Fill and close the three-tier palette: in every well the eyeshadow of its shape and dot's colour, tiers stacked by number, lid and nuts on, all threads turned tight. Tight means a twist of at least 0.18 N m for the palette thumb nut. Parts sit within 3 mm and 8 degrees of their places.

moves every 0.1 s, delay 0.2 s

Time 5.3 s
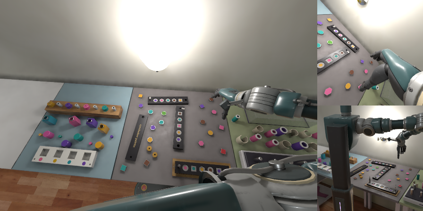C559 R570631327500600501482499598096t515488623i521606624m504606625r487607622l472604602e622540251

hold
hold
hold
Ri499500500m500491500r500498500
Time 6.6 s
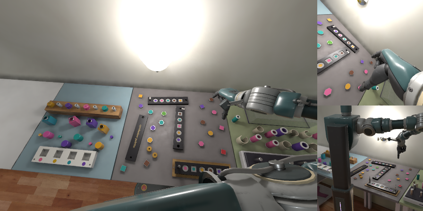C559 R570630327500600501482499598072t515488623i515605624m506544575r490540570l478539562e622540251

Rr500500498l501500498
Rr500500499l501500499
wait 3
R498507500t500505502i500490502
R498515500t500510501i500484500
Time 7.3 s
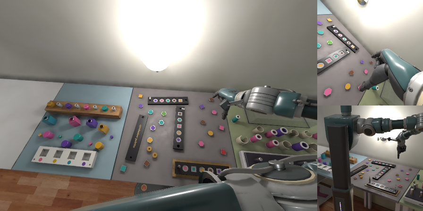C559 R570630327500600501482499598072t515488623i515605624m506544574r490540566l479539559e622540251

R497529501500502500500t500511501i500484497
R497540502500503500500t500511500i500488491
R495550503500504500500t500510496i501489484
R495553504500505500500t500511489i501489486
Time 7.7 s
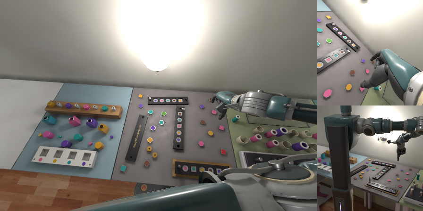C559 R569641328500600501485499599050t515500624i515586621m506544574r490540566l479539559e623549255

R496555503500505499500t500512483i501490491
R496554502500505499500t500509486i500497498
R497554501500504500500t500509493i500499500
R498551501500504500500t500505501i501494499m500500499r500500499
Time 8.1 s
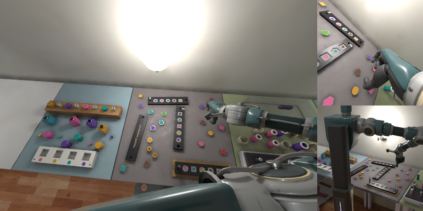C559 R568664330500600500491500600029t516514609i516574607m506544574r490540566l479539559e620567260

R499541499500504500500t500501499i500498500m501500500r499500500
R498529499500504500500t501501498
R499516499501503499500t501500497m500500501
R499508499t501503499
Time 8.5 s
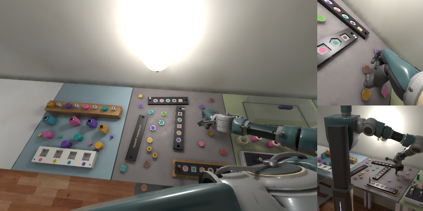C559 R567681331499600499497501600024t516518607i517572608m507544574r490540566l479539559e616581262

R500502499t500505499i501494498m500500499r501500499
R500500500500500500500t500512497i502488495m500500497r501500497l500500498
Rt500499500i500500499m500499500r501500500l500500501
R499499499t500497501i499506502m500500501r500500501l500500501
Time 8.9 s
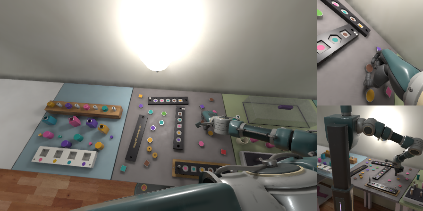C559 R568684331500600500498500600016t517524606i518567606m506544573r490540565l479539559e615583262

hold
hold
hold
hold
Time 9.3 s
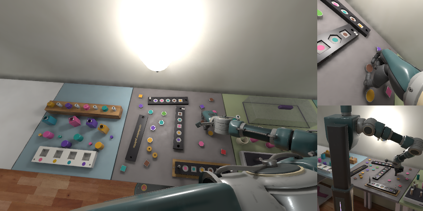C559 R567684331500600500498500600022t517521607i517573608m506544574r490540566l479539560e615583262

hold
R499499499
hold
R498499498
hold
R499499499
hold
R500500500
R500503500
R499505500
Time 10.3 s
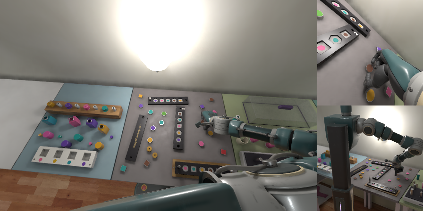C559 R567684331500600500498500600022t517521607i517573608m506544574r490540566l479539560e615583262

R499505500
R499505501
R500505500
R499505500
